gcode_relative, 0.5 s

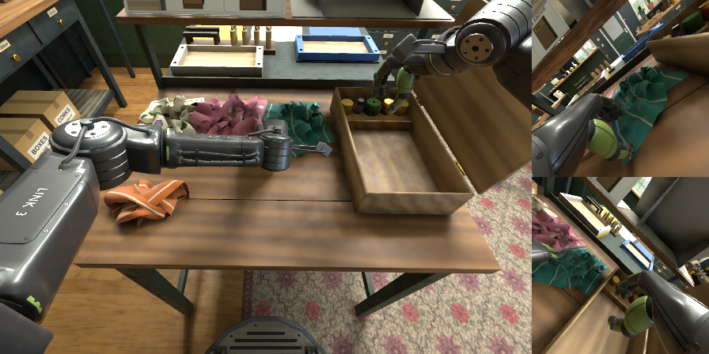R 558 -251 205, 9 1 -100, 98 17 9, 40, tips 15 19 124, 24 75 125, 6 74 125, -9 40 66, -21 39 60. L 591 -27 27, 33 0 -95, -95 1 -33, 54, tips 15 -13 125, 21 -82 126, 4 -82 125, -12 -83 122, -27 -84 109. Base. Head 0 52. Camera 99 12 521, 61 -1 -79, 0 -100 1

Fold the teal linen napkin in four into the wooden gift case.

T1 G91 G1 X0.0 Y0.0 Z0.0 A0.0 B0.0 C0.0 S40.0
T2 G91 G1 X-21.6 Y3.7 Z0.6 A0.0 B0.0 C0.0 S58.8
T2 M100 (thumb) -0.9 1.5 -0.8
